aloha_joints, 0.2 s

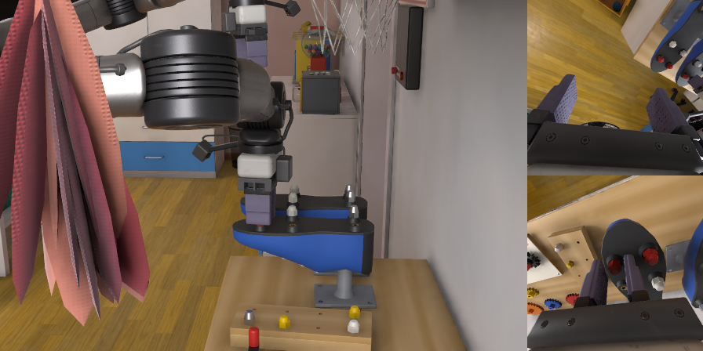R joints 96 19 -106 95 94 -76 94, 517 -34 155, 0 0 -100, 34 94 0, 25. L joints 111 50 -95 94 104 -97 -129, 544 297 362, 5 -4 -100, 13 -99 4, 94. Torso joints 238. Camera 375 -1044 500, 14 95 -27, 99 -15 -1
[1.945, 0.878, -1.666, 1.635, 1.816, -1.690, -2.245, 1.00, 1.672, 0.336, -1.844, 1.657, 1.649, -1.328, 1.642, 0.27, 0.238]

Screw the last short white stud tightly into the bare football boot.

[1.944, 0.877, -1.666, 1.636, 1.816, -1.689, -2.244, 1.00, 1.701, 0.374, -1.836, 1.651, 1.676, -1.350, 1.316, 0.27, 0.238]
